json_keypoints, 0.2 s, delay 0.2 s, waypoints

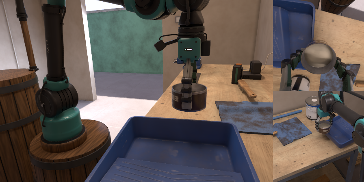R 769 -120 118, 0 1 -100, 0 100 1, 89. Camera 833 -647 306, -37 88 -30, 93 37 -6
{"arm": {"points": [768.9, -121.6, 237.8, 768.9, -174.7, 117.1, 768.7, -65.6, 118.4]}}

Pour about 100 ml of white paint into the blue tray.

{"arm": {"points": [786.5, -205.1, 232.2, 786.7, -252.9, 112.1, 786.7, -156.9, 112.3]}}
